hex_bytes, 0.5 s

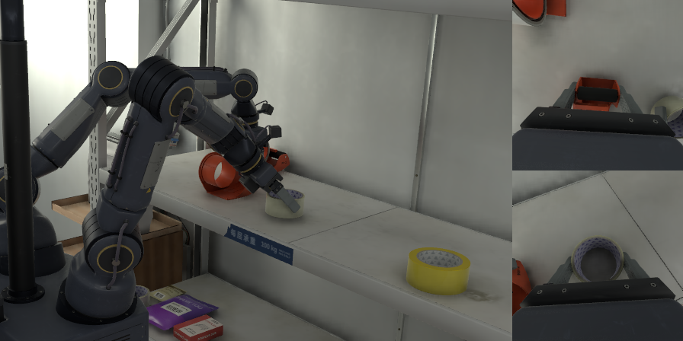R 89 508 1570, 63 73 28, 41 0 -91, 87. L 0 495 1745, 7 99 7, 71 0 -71, 73. Camera 543, 1 27 96, 100 -5 0

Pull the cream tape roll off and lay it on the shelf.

7E87FB82580381B7FF0098008008008008008006C8
